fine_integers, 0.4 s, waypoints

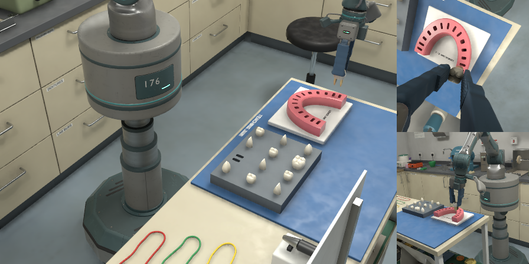R 598 368 1013, 9 -17 -98, -49 85 -19, 28. Base. Camera 1409 -688 1767, -65 45 -61, 57 82 0
59789,36823,101306,-7914,29807,-2898,2811,0,0,0

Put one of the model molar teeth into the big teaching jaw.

59786,37121,101335,-7722,29792,-2839,2036,-2,2,1
